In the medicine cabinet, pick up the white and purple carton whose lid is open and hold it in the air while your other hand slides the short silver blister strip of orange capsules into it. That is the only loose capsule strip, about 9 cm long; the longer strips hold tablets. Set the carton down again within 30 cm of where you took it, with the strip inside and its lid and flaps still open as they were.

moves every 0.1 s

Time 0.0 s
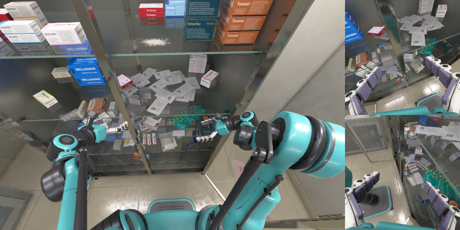C551 R538665358424563518535517592116e558556283 L431631350520558579598494480116e474555219

R500498499 L500499499
R500500499 L500500499
R500504499e500506501 L500504499e499505501
R500510499e500512501 L499510498e499511501
R499517499e500520500 L499517498e500519501
R499524499e500525501 L499524498e499524501
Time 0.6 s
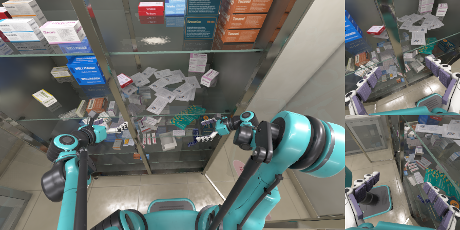C551 R538665358424563518535517592116e558556283 L431631350520558579598494480116e474555219

R499530499e502530504 L500530499e497526503
R500533499e502532505 L500533499e497527504
R500532499e502531504 L500532499e497528503
R500530498e501530502 L500530499e498528502
R500528498e500529501 L499528498e499528501
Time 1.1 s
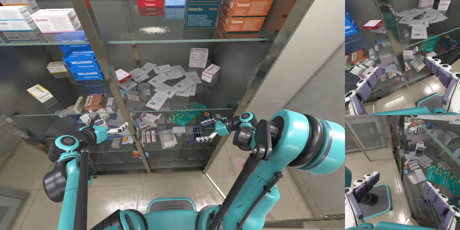C551 R538667358424563518535517592116e559557284 L431633350520558579598494480116e473555220

R500526498e500529500 L499527498e499528501
R500527499e500529500 L499527498e499529501
R500526499e500529500 L500527499e499529500
R499528499e500530500 L500527499e499529500
R499528499e500530501 L500528499e499529501
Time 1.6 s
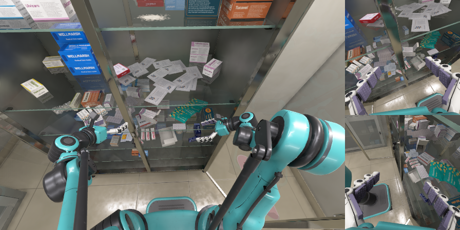C551 R538666358424563518535517592116e559557284 L431633350520558579598494480116e473555220

R499529499e500530501 L500529498e499529501
R500527499e500529500 L500527498e499529501
R500526499e500529500 L499526499e499528501
R500527499e500529500 L499527499e499528501
R500526498e500529500 L499527499e499529501
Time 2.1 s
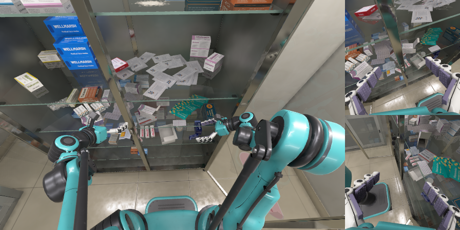C551 R538666358424563518535517592116e559557284 L431633350520558579598494480116e473555220

R500528499e500530501 L500529499e499529501
R500527499e500530500 L500528499e500530500
R500527499e500530500 L500527498e500530499
R499524499e498528497 L500524498e501531498
R499519499e498524496 L500518498e502528497
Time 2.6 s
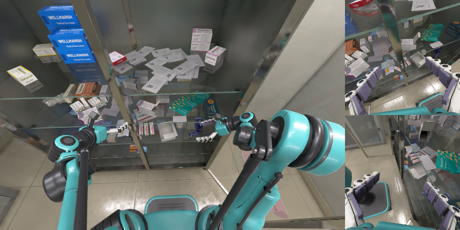C551 R538666358424563518535517592116e559556284 L431632349520558579598494480116e473555219

R499512499e498517496 L499512499e501520498
hold
hold
R500500499 L500500499
hold
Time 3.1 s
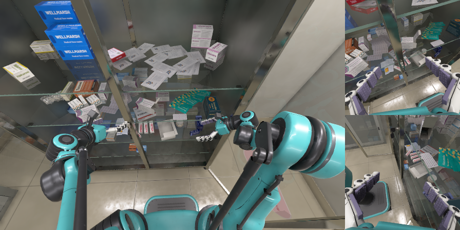C551 R538665358424563518535517592116e558556283 L431631350520558579598494480116e474555219

hold
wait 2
R493499501502500500490 L503501498500504500492
R484499505505500501472 L509503497499508501469
R468500512510500503500 L519507496498517502500
R453500519514500504485 L528511495497526503468
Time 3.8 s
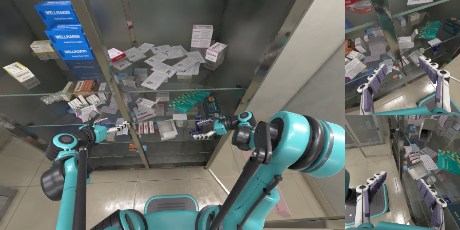C551 R534665360424562520535513593088e557556283 L434632349525558577596494474084e473554220

R441501526516501505500 L536515494497533503500
R434501531517501506500 L540517493497538503496
R432500536516501506500 L543518492498540503500
R434498539514501506500 L545518492499541502500
R439494545509502507500 L546518491501542501500
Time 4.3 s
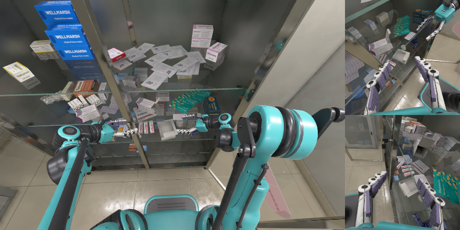C551 R511666372420551532535497593086e551559291 L449638347553563557574497433069e463550233

R444491551505502507500 L545518491502542500500
R449487556502503508500 L542517492503540499500
R452486559500503508500 L537515493503536498500
R456485557499504507500 L528511494502528498500
R461486552499503507500 L519507495502519499500
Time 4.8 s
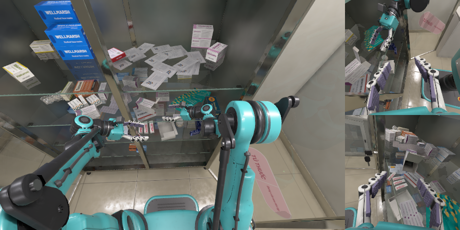C551 R491662392417543536538497592086e544565301 L464645344575561527534499406069e452549252

R470489539499503505500 L511503496501511499500
R480492525
R490495513
hold
hold
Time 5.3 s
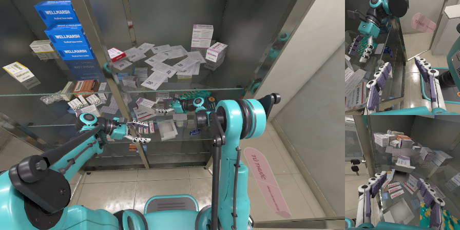C551 R483659403416540537541500591086e541568305 L467646344578560520525500403069e451549255

hold
R500498499500500501500
hold
R501498499
hold
hold
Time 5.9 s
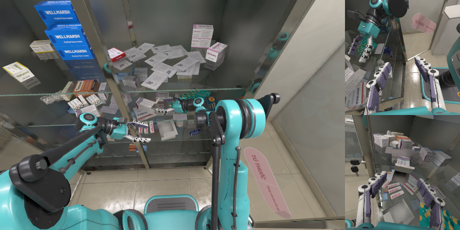C551 R483659403416539538541500591086e541568305 L467646344578560520525500403069e451549256

hold
hold
R501497498 L501497498
hold
hold
hold
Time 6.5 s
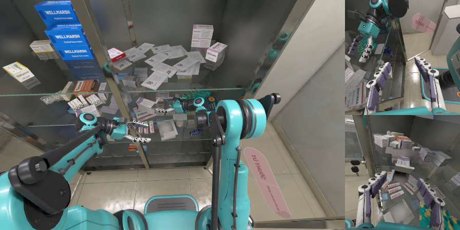C551 R484659403416539538541500591086e541568305 L467646344578560520525500403069e451549255

hold
R496500501
R491502503
R478507508
R467512513500499500496
R458515517
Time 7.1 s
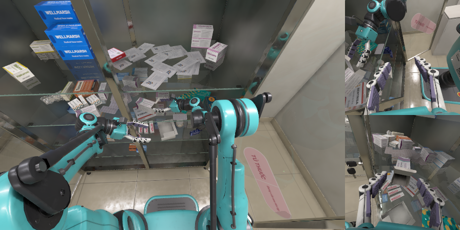C551 R477662406416539537540500591082e539570308 L467646344578560520525500403069e451549255

R456515519500500500493
R459512516
R465509513501500500491
R475505509
R483503506
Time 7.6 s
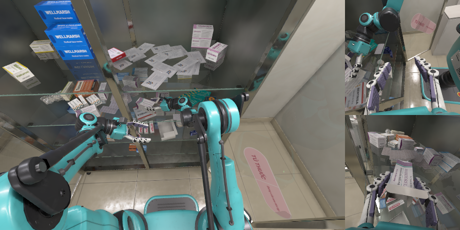C551 R463666412416539537540500592069e532576313 L467646343578560520525500403069e451549255

R491501504
hold
hold
R500498499500500500497
hold
